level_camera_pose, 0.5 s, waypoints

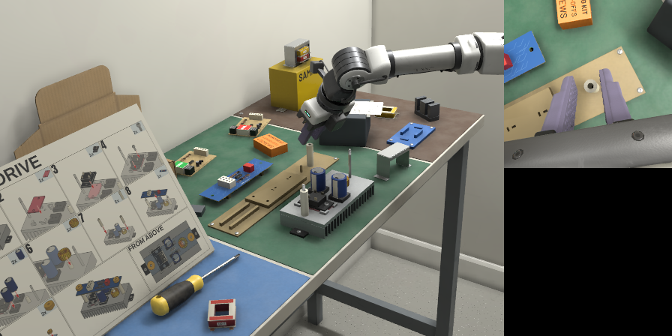R 82 619 1332, -35 82 45, 79 0 61, 25. Base. Camera 697, -3 46 89, 100 7 0
R520655583465582545579500561025 B500500500

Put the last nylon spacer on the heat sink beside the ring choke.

R521662583
